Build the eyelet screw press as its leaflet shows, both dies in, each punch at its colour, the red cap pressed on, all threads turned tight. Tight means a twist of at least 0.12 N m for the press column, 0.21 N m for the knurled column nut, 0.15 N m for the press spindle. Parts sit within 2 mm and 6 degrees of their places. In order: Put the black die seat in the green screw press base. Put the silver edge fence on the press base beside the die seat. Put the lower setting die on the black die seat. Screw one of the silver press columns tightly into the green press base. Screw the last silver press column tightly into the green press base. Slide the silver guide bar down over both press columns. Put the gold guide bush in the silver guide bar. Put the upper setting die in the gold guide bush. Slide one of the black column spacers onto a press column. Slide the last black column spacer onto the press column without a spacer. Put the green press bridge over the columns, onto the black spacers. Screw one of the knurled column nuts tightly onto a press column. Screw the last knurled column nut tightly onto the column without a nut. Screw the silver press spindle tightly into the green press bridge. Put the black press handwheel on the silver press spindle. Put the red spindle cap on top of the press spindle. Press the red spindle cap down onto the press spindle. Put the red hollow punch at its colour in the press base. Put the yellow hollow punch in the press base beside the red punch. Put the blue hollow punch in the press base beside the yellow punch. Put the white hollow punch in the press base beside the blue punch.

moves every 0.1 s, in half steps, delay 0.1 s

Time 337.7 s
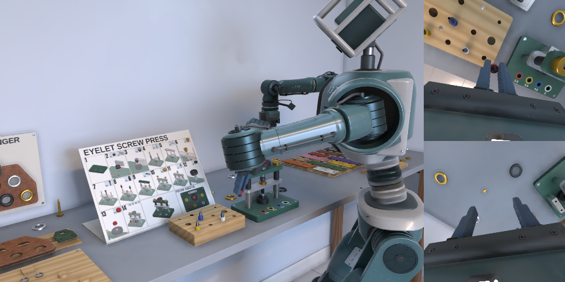C513 R561592634500600500510500400067e630539664 L525605544475594522567501574015e516553460

L561500542500516500500
L550552535500516500500
L539582526499514498500
L531586520501512498500
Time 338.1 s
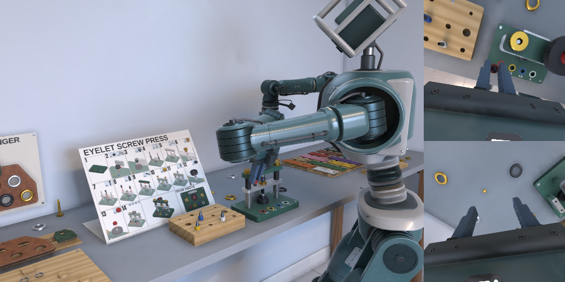C513 R562592634500600500510500400067e630539664 L536611551477594524575501567015e516558471

L524574516502508499500
L518558511500506500500
L511538507500504500500
L505518503
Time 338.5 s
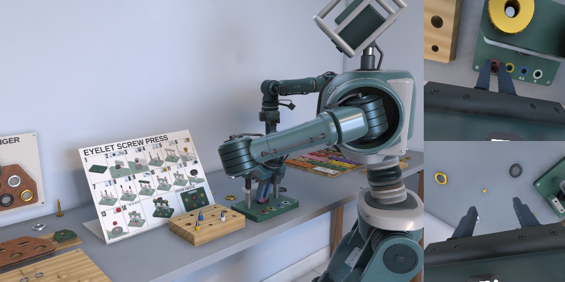C513 R561592634500600500510500400067e630539664 L540626554479595525578501562015e517566474

hold
hold
hold
L500502500
L500506500
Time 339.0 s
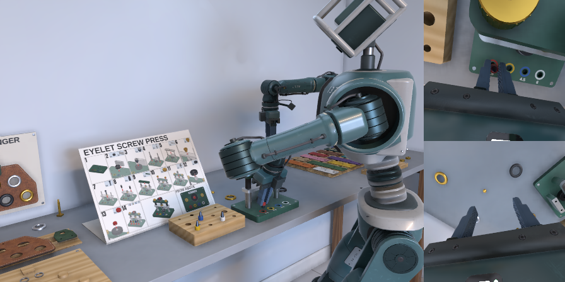C513 R561592634500600500510500400067e630539664 L541627555479594525579501562015e518566474

L500510500
L498510501
L498510499
L499512498
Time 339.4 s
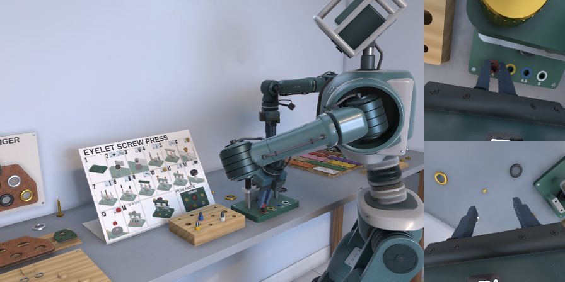C513 R561592634500600500510500400067e630539664 L540630554479594525579501562015e518567474

L500512500
L500510500
L500510500
L500512500
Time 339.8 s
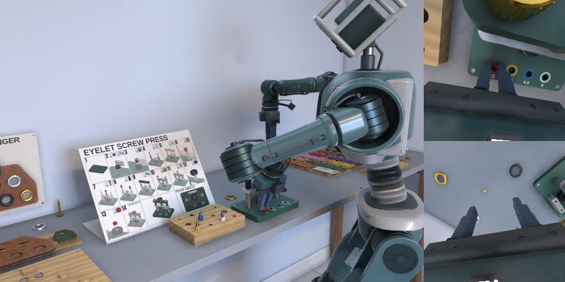C513 R561592634500600500510500400067e630539664 L540632554479594525579501562015e518568474

hold
hold
L500502500500500500512
hold
